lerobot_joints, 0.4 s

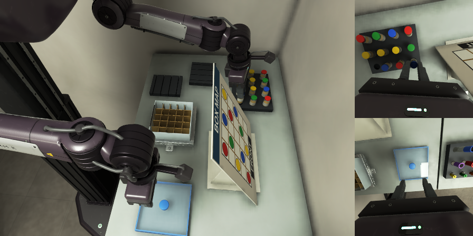R joints -35 -1 1 122 -2 -88 0, 276 -228 142, -1 0 -100, -1 -100 0, 46. L joints 6 -3 -5 76 1 -70 -10, 516 166 73, 19 -5 -98, -25 -97 0, 19. Torso joints 945. Base. Camera 392 -420 708, -11 58 -80, 99 11 -5
{"right_j1.pos": -34.6, "right_j2.pos": -1.2, "right_j3.pos": 1.5, "right_j4.pos": 122.1, "right_j5.pos": -1.7, "right_j6.pos": -87.7, "right_j7.pos": 0.3, "right_grip.pos": 42, "left_j1.pos": 6.0, "left_j2.pos": -2.6, "left_j3.pos": -4.9, "left_j4.pos": 75.5, "left_j5.pos": 0.9, "left_j6.pos": -70.3, "left_j7.pos": -10.5, "left_grip.pos": 18, "t1.pos": 945.0, "forward.pos": 0.0, "left.pos": 0.0, "turn_left.pos": 0.0}

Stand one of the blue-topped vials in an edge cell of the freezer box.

{"right_j1.pos": -34.8, "right_j2.pos": -1.1, "right_j3.pos": 1.4, "right_j4.pos": 122.2, "right_j5.pos": -1.7, "right_j6.pos": -87.6, "right_j7.pos": 0.3, "right_grip.pos": 42, "left_j1.pos": -3.6, "left_j2.pos": -1.6, "left_j3.pos": -4.3, "left_j4.pos": 93.4, "left_j5.pos": 0.8, "left_j6.pos": -78.4, "left_j7.pos": -10.4, "left_grip.pos": 13, "t1.pos": 944.9, "forward.pos": -0.2, "left.pos": 0.1, "turn_left.pos": 0.0}
